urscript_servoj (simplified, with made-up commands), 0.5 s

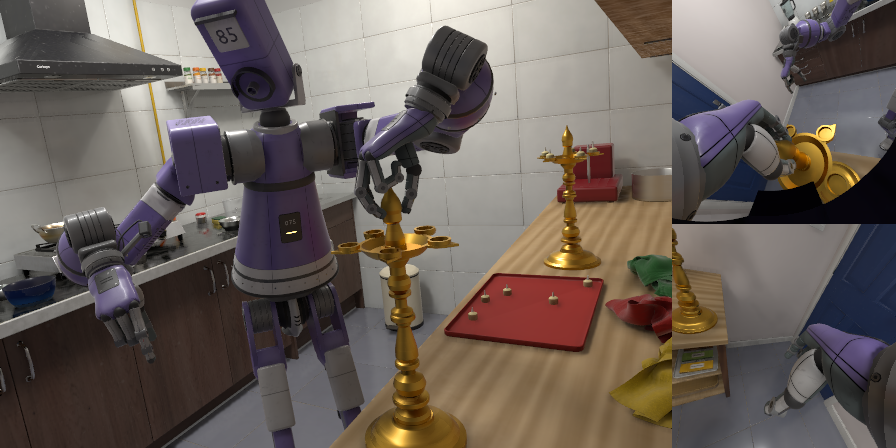R joints 5 46 25 126 61 -82 18, 382 -332 192, 0 26 -97, 100 0 0, 52, tips 15 1 125, 15 93 126, 6 43 74, -10 40 66. L joints 107 16 -63 49 107 -96 -63, 557 40 376, 0 -1 -100, 19 98 -1, 24, tips 15 -26 124, 24 -66 125, 6 -64 125, -10 -41 58. Torso joints 502. Base. Camera 1231 -257 505, -94 29 -19, 32 94 -12
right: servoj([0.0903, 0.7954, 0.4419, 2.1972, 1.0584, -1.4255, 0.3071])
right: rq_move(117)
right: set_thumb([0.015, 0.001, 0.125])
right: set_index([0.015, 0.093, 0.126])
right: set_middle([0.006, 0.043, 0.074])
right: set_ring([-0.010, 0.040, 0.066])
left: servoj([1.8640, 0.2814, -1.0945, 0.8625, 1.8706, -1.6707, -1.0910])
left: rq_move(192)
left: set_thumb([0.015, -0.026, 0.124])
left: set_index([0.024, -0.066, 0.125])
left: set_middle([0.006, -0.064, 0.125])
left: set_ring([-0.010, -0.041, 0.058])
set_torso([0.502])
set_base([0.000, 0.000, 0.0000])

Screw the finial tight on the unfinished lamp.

right: servoj([0.0893, 0.7940, 0.4404, 2.1934, 1.0583, -1.4234, 0.3040])
right: set_index([0.015, 0.092, 0.126])
right: set_middle([0.006, 0.044, 0.074])
left: servoj([1.8471, 0.4819, -1.1768, 1.2950, 1.7054, -1.3623, -0.3872])
left: rq_move(174)
left: set_thumb([0.016, -0.024, 0.124])
left: set_index([0.024, -0.069, 0.126])
left: set_middle([0.006, -0.068, 0.125])
left: set_ring([-0.010, -0.041, 0.059])
set_base([0.000, 0.000, 0.0003])
